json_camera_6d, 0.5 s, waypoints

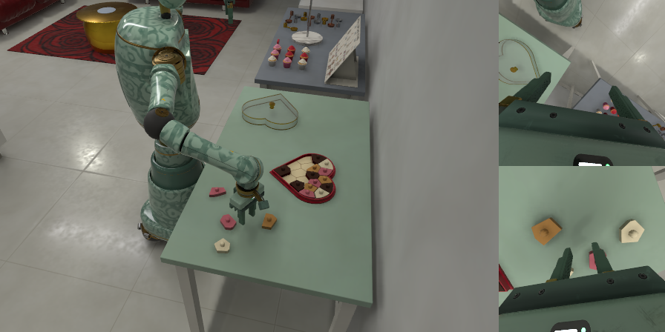R -8 165 1173, -1 74 67, -67 49 -56, 38. L -97 -714 1720, 0 74 67, -16 -66 73, 110. Base. Camera 1842, 1 -74 -67
{"right": {"position": [-0.008, 0.165, 1.173], "rotation": [0.742, 0.455, -0.492, -0.670, 0.489, -0.558], "gripper": 0.038}, "left": {"position": [-0.097, -0.714, 1.720], "rotation": [-0.988, 0.103, -0.119, -0.157, -0.663, 0.732], "gripper": 0.110}, "base": [0.000, 0.000, 0.000]}

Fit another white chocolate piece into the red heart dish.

{"right": {"position": [-0.085, 0.219, 1.119], "rotation": [0.803, 0.408, -0.434, -0.595, 0.529, -0.604], "gripper": 0.038}, "left": {"position": [-0.096, -0.714, 1.720], "rotation": [-0.988, 0.102, -0.120, -0.157, -0.663, 0.732], "gripper": 0.110}, "base": [0.000, 0.000, 0.000]}
